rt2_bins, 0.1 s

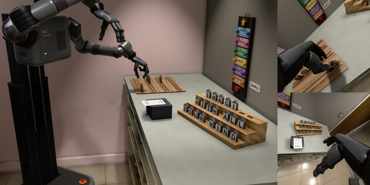R 505 -20 1240, 0 0 -100, 100 0 0, 96, tips 17 -13 122, 29 106 123, 6 107 125, -18 107 121. L 408 478 932, 1 0 -100, -88 -47 -1, 21, tips 17 -28 123, 25 -65 124, 6 -65 124, -13 -40 66. Base. Camera 1234 -1145 1400, -44 84 -30, 89 46 -1

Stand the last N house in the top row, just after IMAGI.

0 128 128 128 128 128 128 0 128 128 128 128 128 128 128 128 128 128 128 128 128 126 126 129 127 137 199 128 128 128 128 128 128 128 128 128 128 128 128 128 128 128
